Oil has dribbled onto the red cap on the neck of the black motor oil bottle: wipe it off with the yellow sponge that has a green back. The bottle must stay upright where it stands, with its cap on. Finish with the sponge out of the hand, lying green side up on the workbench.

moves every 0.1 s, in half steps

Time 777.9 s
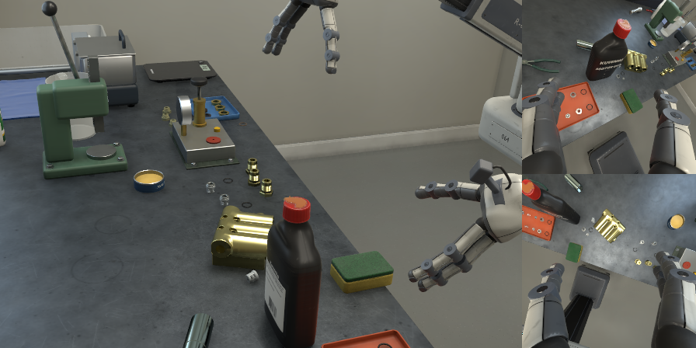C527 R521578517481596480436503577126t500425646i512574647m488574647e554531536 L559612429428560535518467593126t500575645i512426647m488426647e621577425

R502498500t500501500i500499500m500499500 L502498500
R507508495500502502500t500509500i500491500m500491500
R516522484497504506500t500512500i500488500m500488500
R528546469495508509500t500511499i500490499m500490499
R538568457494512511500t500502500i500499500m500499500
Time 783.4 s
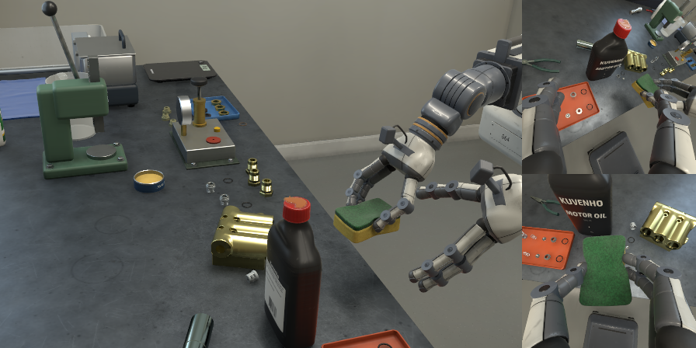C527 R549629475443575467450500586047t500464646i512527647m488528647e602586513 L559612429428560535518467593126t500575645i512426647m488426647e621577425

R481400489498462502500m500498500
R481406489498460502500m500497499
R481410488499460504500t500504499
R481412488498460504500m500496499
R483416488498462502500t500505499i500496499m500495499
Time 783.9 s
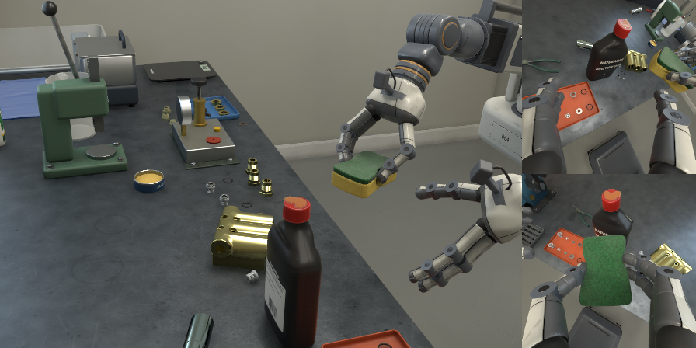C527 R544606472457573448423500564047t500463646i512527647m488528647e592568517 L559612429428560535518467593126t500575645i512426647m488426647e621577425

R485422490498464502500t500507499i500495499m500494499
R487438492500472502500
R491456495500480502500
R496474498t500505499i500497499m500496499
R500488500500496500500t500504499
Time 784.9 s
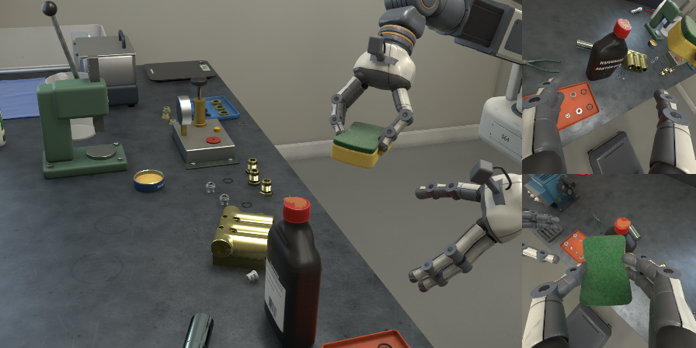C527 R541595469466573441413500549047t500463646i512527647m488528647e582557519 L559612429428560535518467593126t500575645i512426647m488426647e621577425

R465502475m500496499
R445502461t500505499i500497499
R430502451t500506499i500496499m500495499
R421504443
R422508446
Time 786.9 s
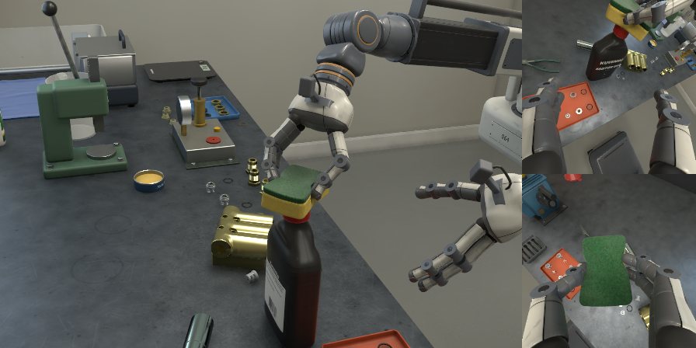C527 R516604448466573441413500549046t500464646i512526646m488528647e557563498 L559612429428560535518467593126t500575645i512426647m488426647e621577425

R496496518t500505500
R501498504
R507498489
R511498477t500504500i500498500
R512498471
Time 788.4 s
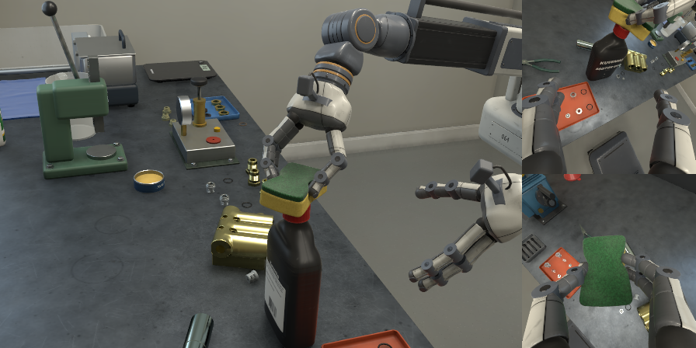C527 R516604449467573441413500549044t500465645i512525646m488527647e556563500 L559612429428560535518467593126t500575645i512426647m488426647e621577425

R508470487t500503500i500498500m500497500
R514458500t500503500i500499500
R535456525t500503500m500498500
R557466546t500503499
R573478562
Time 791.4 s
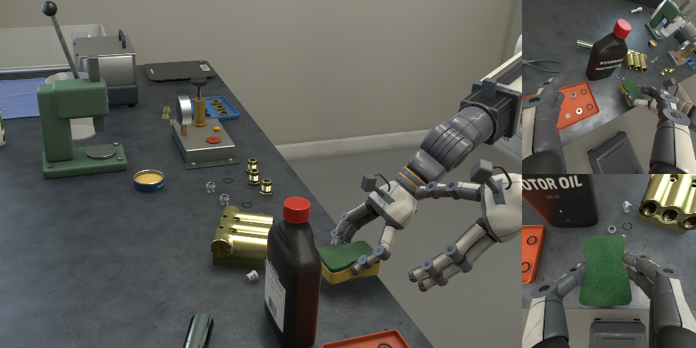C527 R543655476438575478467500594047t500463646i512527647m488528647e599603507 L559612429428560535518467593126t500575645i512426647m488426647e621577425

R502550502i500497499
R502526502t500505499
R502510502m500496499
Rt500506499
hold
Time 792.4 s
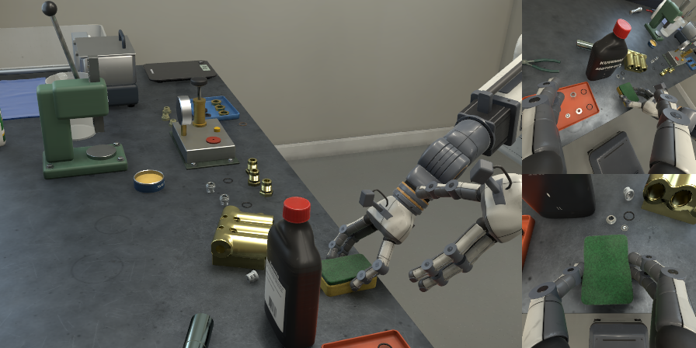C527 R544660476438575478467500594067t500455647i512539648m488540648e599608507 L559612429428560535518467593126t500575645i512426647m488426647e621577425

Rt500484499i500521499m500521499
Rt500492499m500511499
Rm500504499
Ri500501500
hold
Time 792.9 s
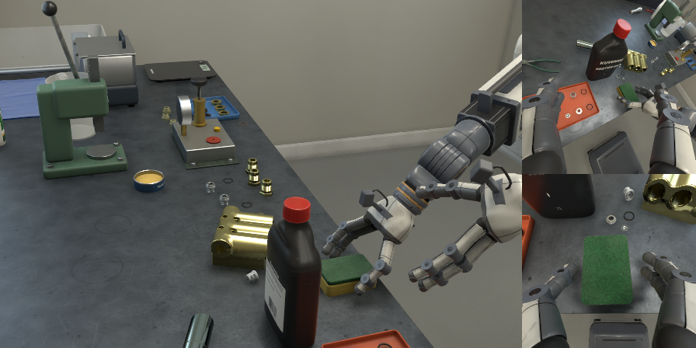C527 R544660476438575478467500594093t500445645i512555647m488555647e599608507 L559612429428560535518467593126t500575645i512426647m488426647e621577425

hold
hold
hold
hold
hold
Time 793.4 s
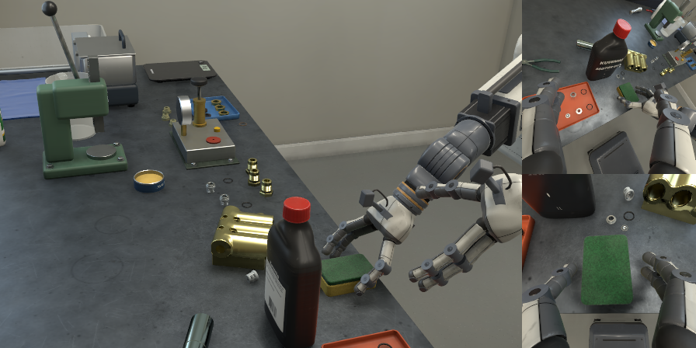C527 R544660476438575478467500594094t500444645i512555647m488555647e599608507 L559612429428560535518467593126t500575645i512426647m488426647e621577425

R502490502
R506472503
R512448504
R520420503
R526402503
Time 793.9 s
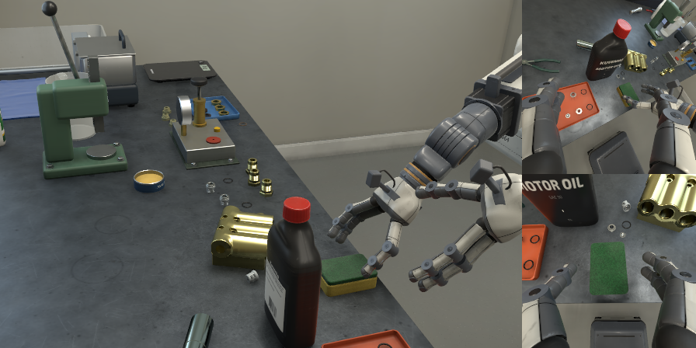C527 R546649477438575478467500594094t500444645i512555647m488555647e601601508 L559612429428560535518467593126t500575645i512426647m488426647e621577425

R532392500
R533400498
R527420497
R518446498
R510472499
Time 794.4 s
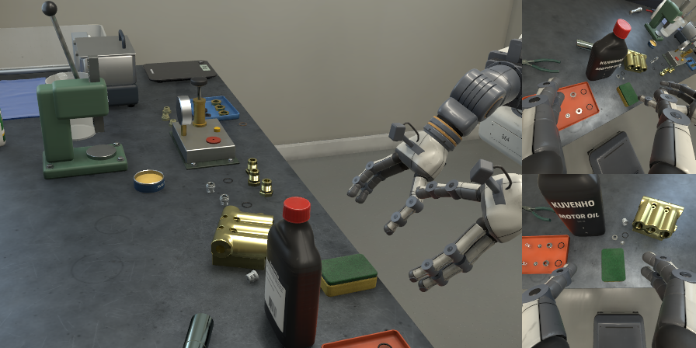C527 R552629476438575478467500594094t500444645i512555647m488555647e607585508 L559612429428560535518467593126t500575645i512426647m488426647e621577425

hold
hold
hold
hold
hold
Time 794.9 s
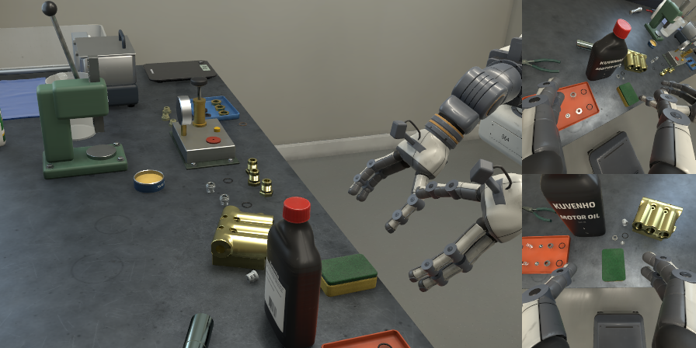C527 R553629476438575478467500594094t500444645i512555647m488555647e607584508 L559612429428560535518467593126t500575645i512426647m488426647e621577425

hold
hold
hold
hold
hold
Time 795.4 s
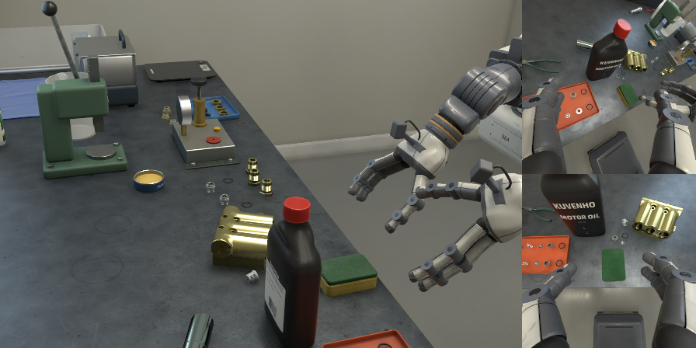C527 R552629476438575478467500594094t500444645i512555647m488555647e607584508 L559612429428560535518467593126t500575645i512426647m488426647e621577425

hold
hold
hold
hold
hold
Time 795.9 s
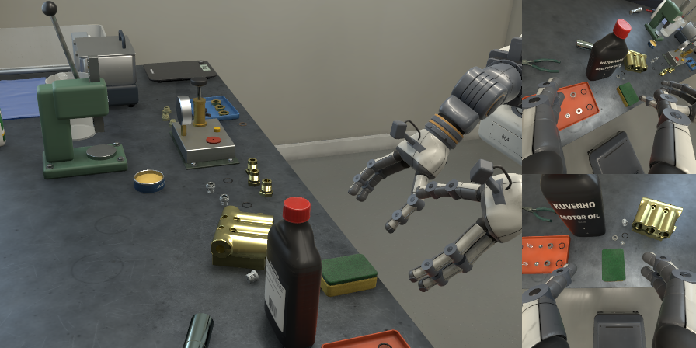C527 R552629476438575478467500594094t500444645i512555647m488555647e607584508 L559612429428560535518467593126t500575645i512426647m488426647e621577425

done
